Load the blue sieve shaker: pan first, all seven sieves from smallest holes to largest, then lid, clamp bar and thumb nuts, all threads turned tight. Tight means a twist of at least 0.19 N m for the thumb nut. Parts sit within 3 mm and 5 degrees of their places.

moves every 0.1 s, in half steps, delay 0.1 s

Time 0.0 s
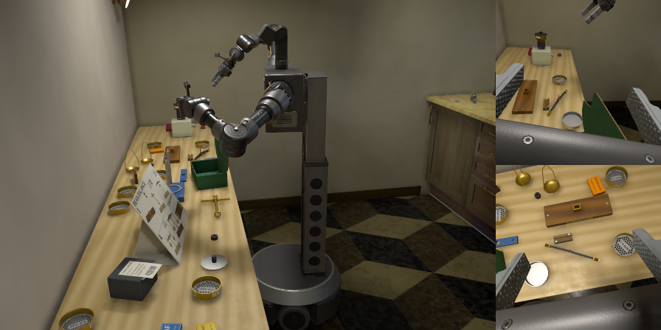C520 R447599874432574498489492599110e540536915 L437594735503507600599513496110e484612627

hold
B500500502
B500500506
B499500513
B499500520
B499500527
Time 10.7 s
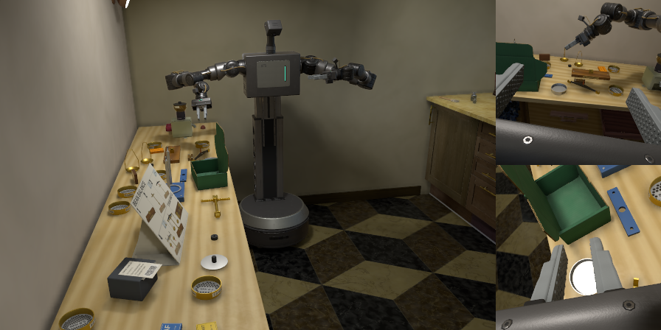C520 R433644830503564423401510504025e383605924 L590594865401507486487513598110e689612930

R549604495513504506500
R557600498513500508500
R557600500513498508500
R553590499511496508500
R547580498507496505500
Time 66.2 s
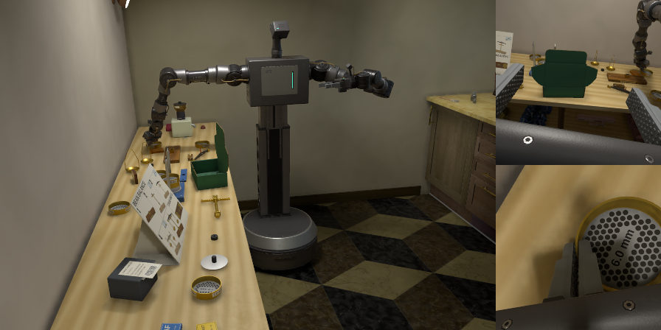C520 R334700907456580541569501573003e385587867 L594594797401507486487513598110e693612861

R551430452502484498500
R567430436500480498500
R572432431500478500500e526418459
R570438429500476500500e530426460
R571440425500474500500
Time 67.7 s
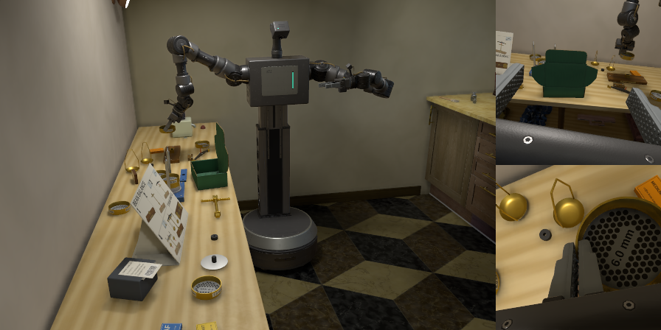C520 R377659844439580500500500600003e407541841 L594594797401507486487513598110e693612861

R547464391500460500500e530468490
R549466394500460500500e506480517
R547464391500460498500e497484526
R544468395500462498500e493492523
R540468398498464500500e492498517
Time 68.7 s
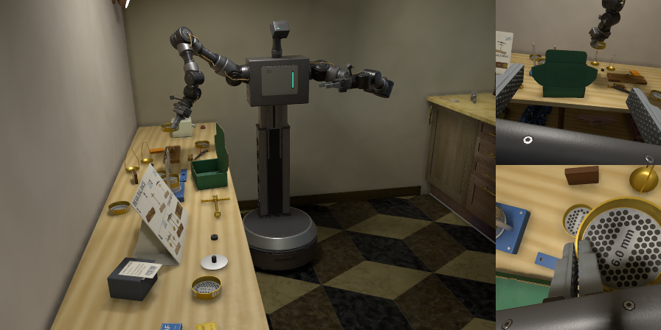C520 R397644795451580466443500582003e412532842 L594594797401507486487513598110e693611861

hold
hold
R500498502500500502500
hold
R500488500e502488500 L502490500e500490500
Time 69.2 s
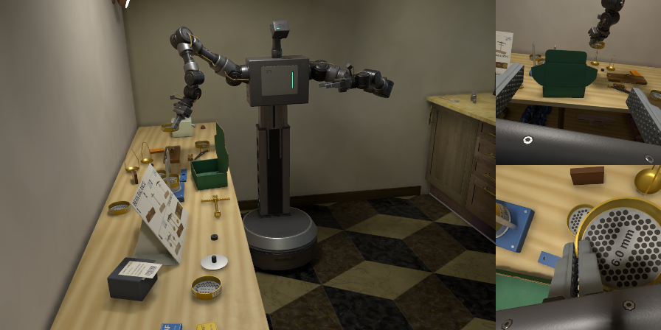C520 R398644795451580465442500581003e412532842 L594594797401507486487513598110e693611861

R500472500e502472502 L500474500e500474500
R500458502e502460502 L500460502e500462500
R500460502e500458498 L500460502e500460500
R502470502e501468496 L500470502e500468500
Re501486496
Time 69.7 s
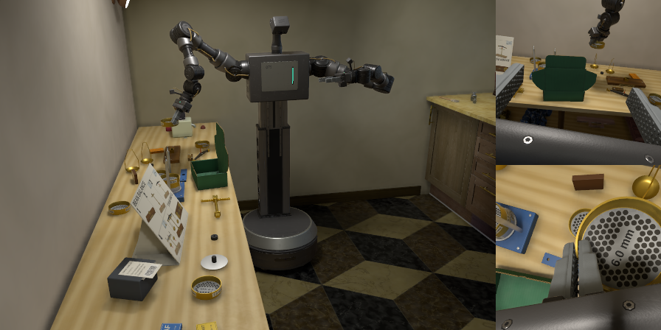C520 R398636795451580465442500581003e413526842 L594586797401507486487513598110e693605861

hold
hold
hold
hold
B501500500
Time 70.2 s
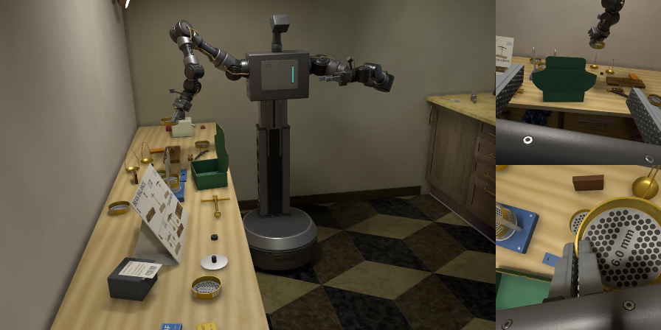C520 R398635795451580465442500581003e413524841 L594586797401507486487513598110e693603861

R500498500 B507500500
B518500500
B530500500
B541500500
B551500500
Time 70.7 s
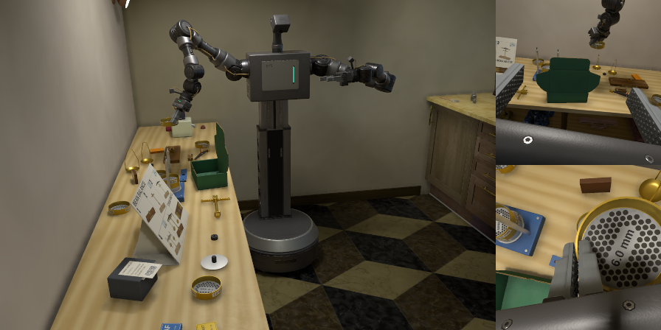C520 R399635787451580464442500581003e413524835 L595585790401507486487513598110e694603855

L503502492 B558500501
B563500501
B568500501
B570500501
B570500501
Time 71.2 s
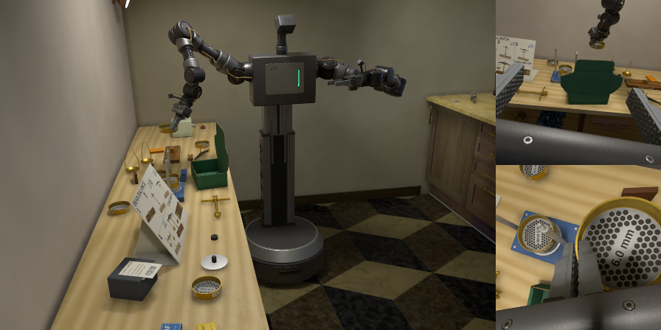C520 R403635755451580465442500581003e417524805 L599585758401507486487513598110e698603825

B568500501
B564500500
B557500500
B549500500
B540500501
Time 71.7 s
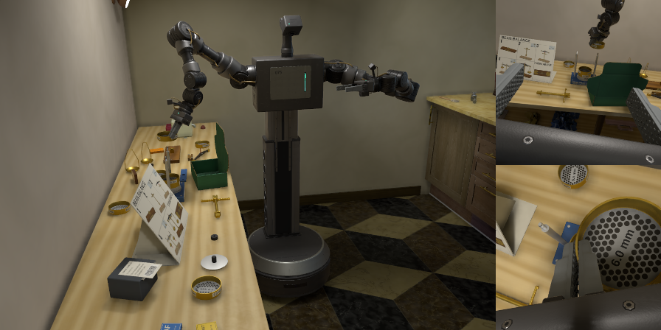C520 R407635721451580465442500581003e421524771 L603586724401507486487513598110e702603792

B530500501
B518500500
hold
hold
hold
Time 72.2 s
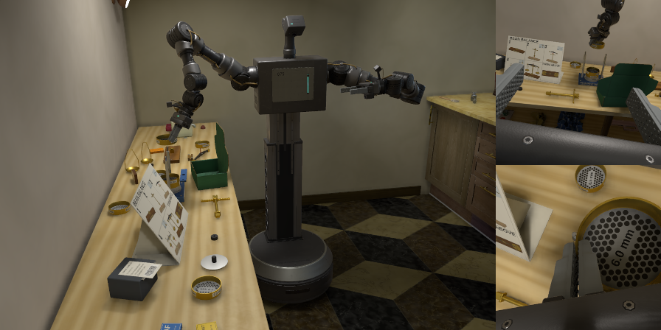C520 R408635710451580465441500581003e423524758 L605586713401507486487512598110e704603779

hold
hold
L501502494
hold
hold
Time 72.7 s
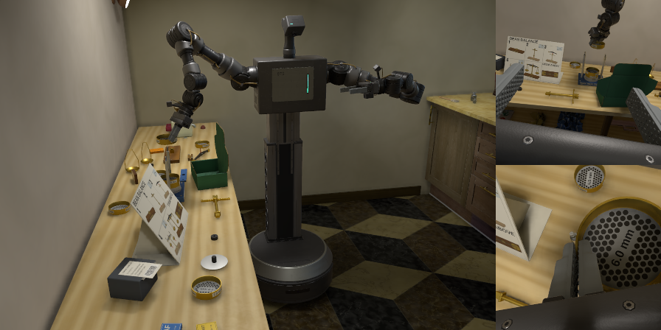C520 R408635711451580465441500581003e423524758 L604586714401507486487513598110e704603779

hold
hold
R516512502500494500500
R532528504500486500500
R546546506500476500500
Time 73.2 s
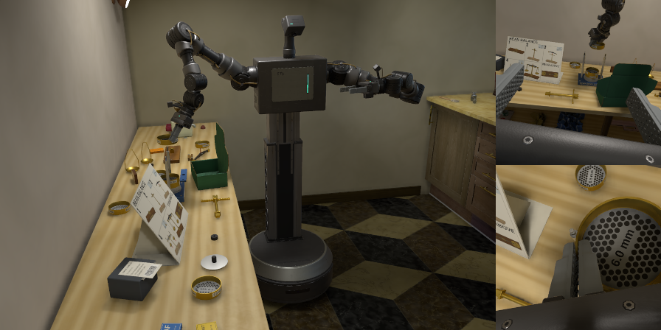C520 R410637711452580463439500579003e423525758 L604586714401507486487513598110e704603779

R552558507500472500500
R553574509500470500500
R551586509500470500500
R541594510500472500500
R523594509500476500500
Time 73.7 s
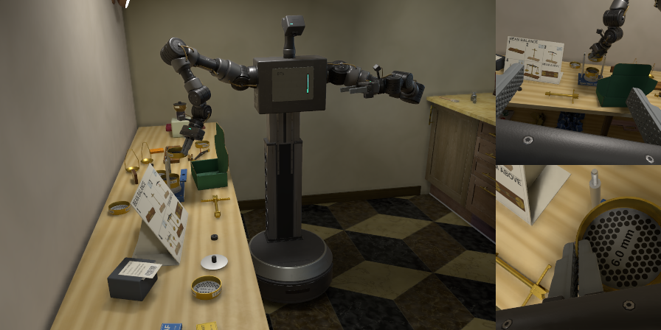C520 R423655713462580453421500562003e415541752 L604586714401507486487513598110e704603779

R483580504500486500500e422618586
R450566499500494500500e436592602
R440550494e461556579
R445540492e482528542
R457526492
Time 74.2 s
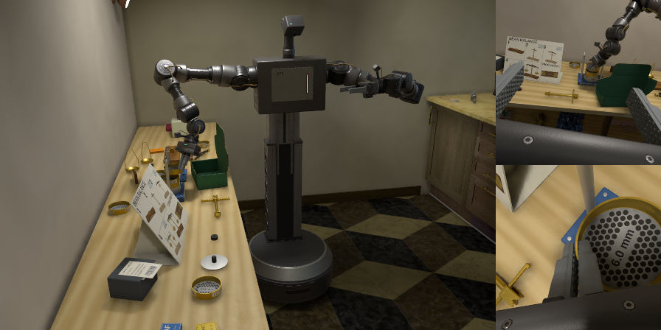C520 R415673713467580450416500555003e399567769 L604585715401507486487513598110e704603779

R468518496
R482508498
hold
hold
hold
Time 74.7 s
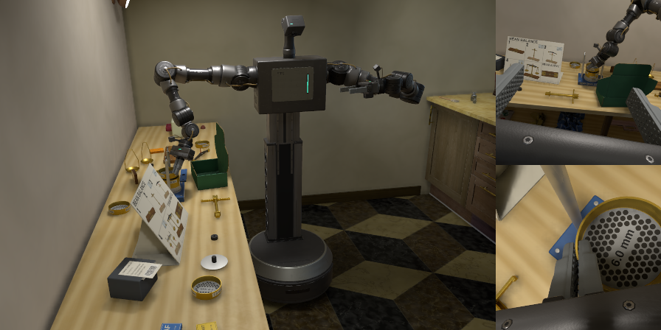C520 R409677712467580450416500555003e398569772 L604586714401507486487513598110e704603779

R501502504498500500500
R501506506
R501510506
R499512504
R500512502
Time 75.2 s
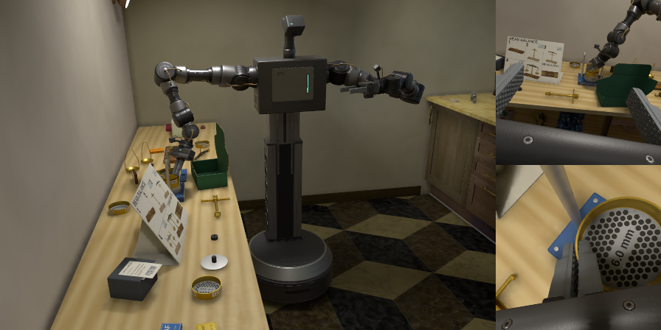C520 R410678713467579449416501555003e398570772 L604586714401507486487513598110e704603779

R500508500
R502504500
hold
hold
hold
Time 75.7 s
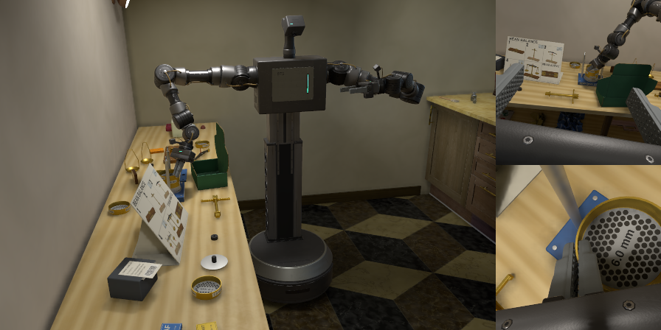C520 R410680713467579449416500555003e397573774 L604586714401507486487513598110e704603779

R500500500500500498522
hold
hold
R500500500
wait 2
R500478500
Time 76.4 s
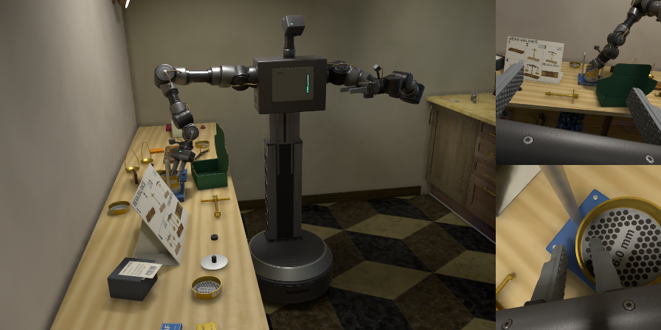C520 R410680713468580449416501555025e397573774 L604586714401507486487513598110e704603779

R500450500
R503418494498496502500
R505400491498494502500
R506386485498494502500
R506386483500494502500e553374493
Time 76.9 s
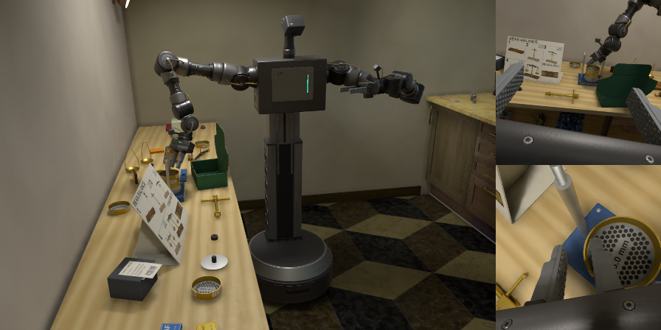C520 R410665712468579447415501553025e402554769 L604586714401507486487513598110e704603779

R503384478498492502500e557380508
R495386475498490502500e555392526
R482390465496486501500e545414542
R469400459495484503500
R458414454494482503500
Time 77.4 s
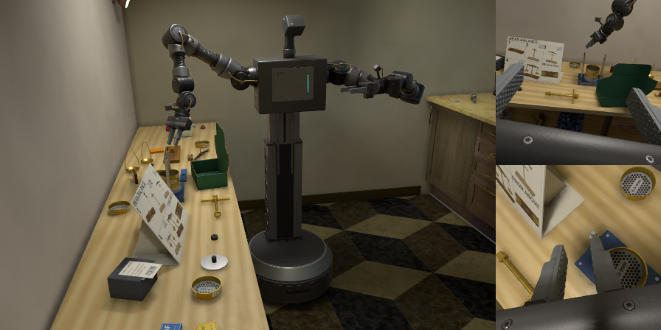C520 R410636706472577443411501546025e415525773 L605586714401507486487513598110e704603779

R454432451494480503500
R456450456495482503500
R464466467495486503500
R480484481
hold
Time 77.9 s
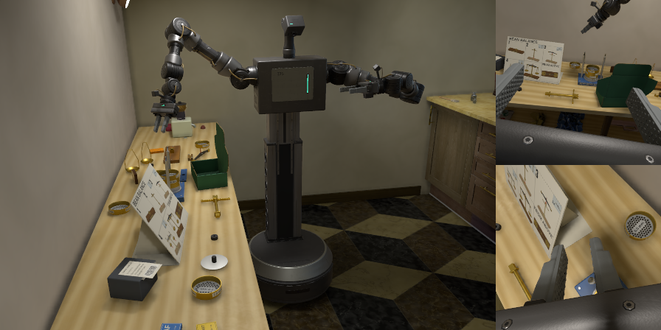C520 R399620695479574436405500532025e417520781 L604586714401507486487513598110e704603779

R500498500
hold
R500500500
R500510500e503506496 L500508500e500508500
R500524500e503520496 L500522500e500524500
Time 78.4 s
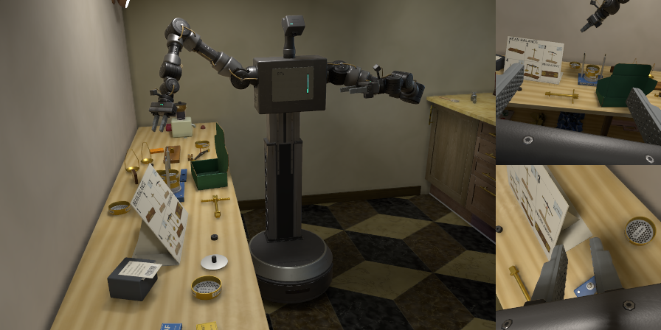C520 R398619694479573435405500531025e416521782 L604586714401507486487513598110e704603779

R500540500e500538498 L500540500e500538500
R500550500e496548499 L500552500e500546502
R500554500e496550497 L500554500e500548502
R500550500e498548498 L500548500e500546502
R500546500e500546500 L500546500e500544500
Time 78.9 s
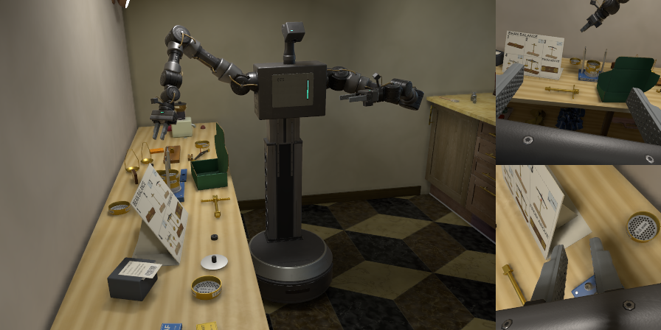C520 R398629694479573435405500531025e416530781 L604596714401507486487513598110e704612779

R500542500e500544502 L500542500e500544500
R500540500e500542502 L500542500e500544500
R500542500e500542500 L500542500e500542500
R500536500e504538503 L500536500e500540498
R500522500e508526503 L500520500e501530496
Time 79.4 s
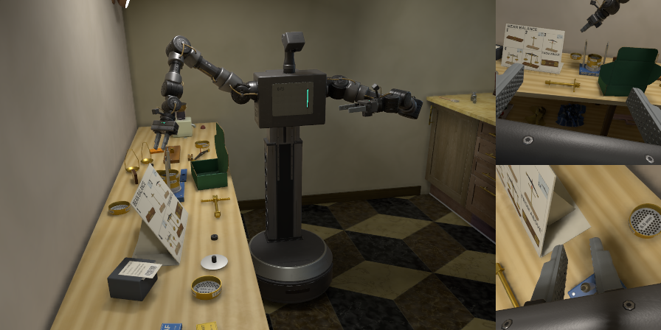C520 R398641694479573435405500531025e416542781 L604608714401507486487513598110e704624779

hold
hold
hold
hold
hold
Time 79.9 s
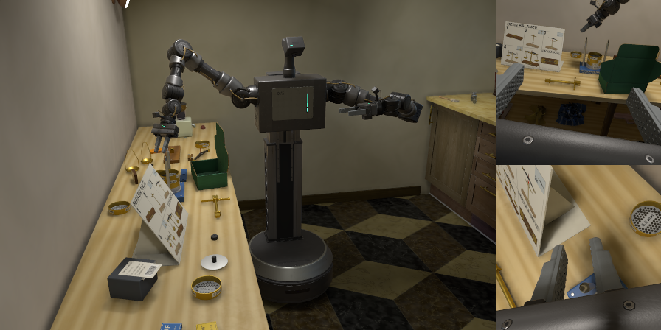C520 R398643694479573435405500531025e417545781 L604610714401507486487513598110e704627779

R484512500500496500500
R466526499498492500500
R446544497496488499500
R432558493496486501500
R427570490496486501500
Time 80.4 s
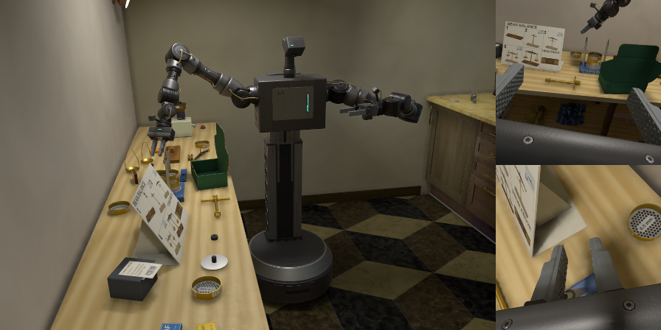C520 R392648694482573433403501526025e412551783 L605610714401507486487513598110e704627779

R429574486496486501500
R433580485496488501500
R438582483496488501500
R440584482496490501500
R442580480496490501500
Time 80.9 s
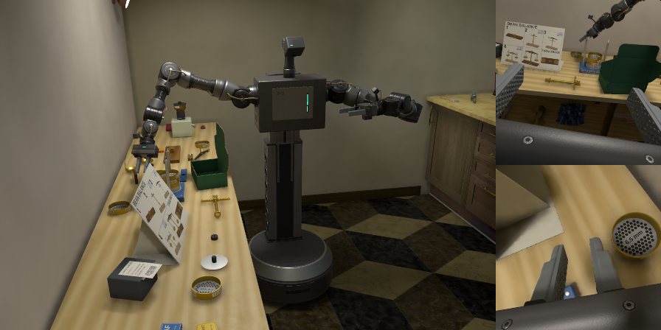C520 R375668690490570430401500514025e401574781 L604610714401507486487513598110e704627779

R452570481496492501500
R460560484496492499500
R469542488
R479530491498498500500
R489516494500498502500
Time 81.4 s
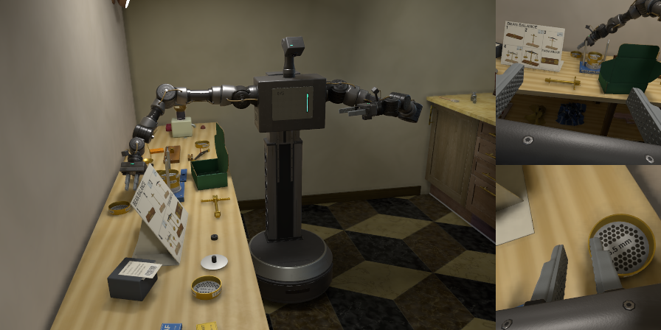C520 R363685686496568427400501506025e396599779 L604610714401507486487513598110e704627779

hold
hold
hold
hold
R499512490
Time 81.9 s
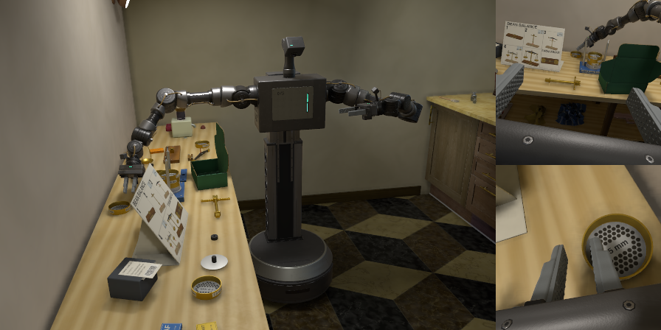C520 R361687686496568427400500506025e396603779 L604610714401507486487513598110e704627779

R497524477498500500500
R498540473498502500500
R497548475
R500550484
R501542492
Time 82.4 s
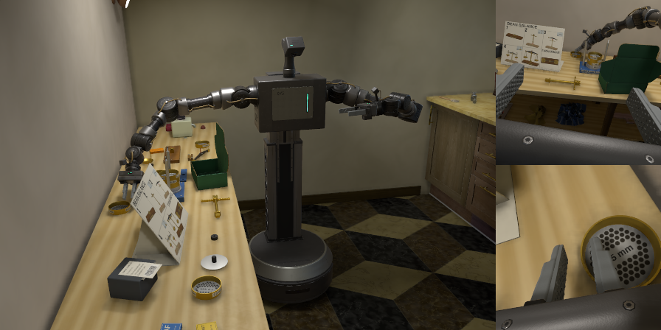C520 R361694681496568426400500506025e396617779 L604610714401507486487513598110e704627779

R500534500
R500524500
R500512500
hold
hold
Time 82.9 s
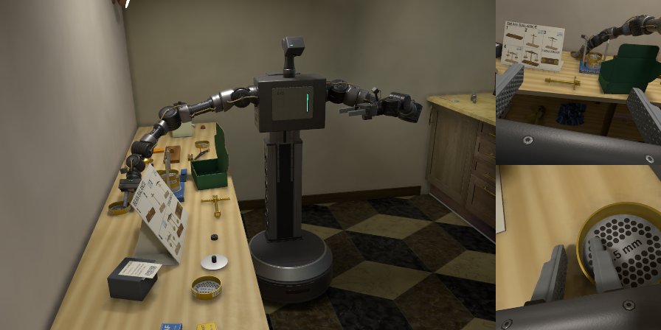C520 R361702680496567426400500506025e398625777 L604610714401507486487513598110e704627779

R500500500500500500474
R500500500
hold
hold
hold
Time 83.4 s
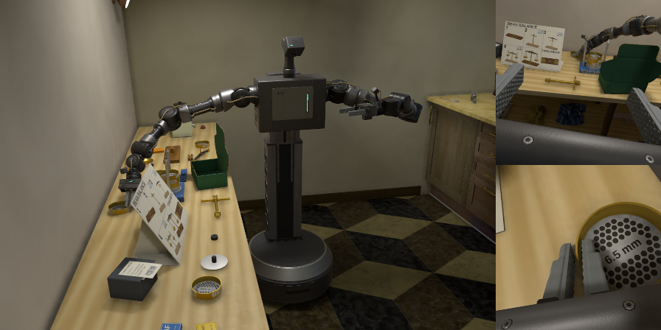C520 R361702680496567426400500506004e398626777 L604610714401507486487513598110e704627779

hold
hold
hold
R500478502
R500454502
R503424506500504502500
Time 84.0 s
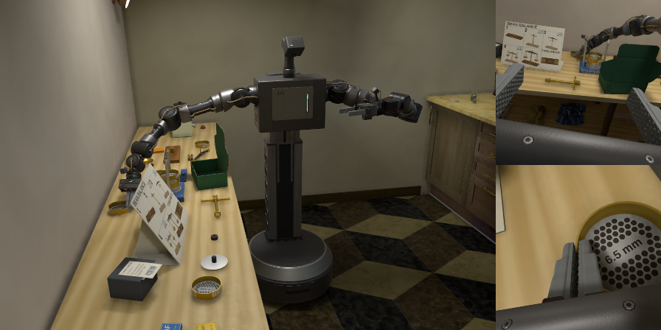C520 R361701680496568426400501506004e398624777 L604610714401507486487513598110e704627779

R511406512500506502500
R520396513500508500500
R524394515498512500500
R528398520498514500500
R531402526500518500500
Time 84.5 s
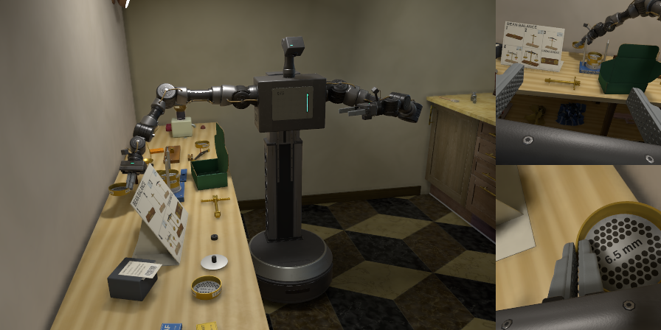C520 R364678683490567427401500513004e397593778 L604610714401507486487513598110e704627779

R536418531500520498500
R540434532500520500500
R541454528500516500500
R534470521500514500500
R518488513
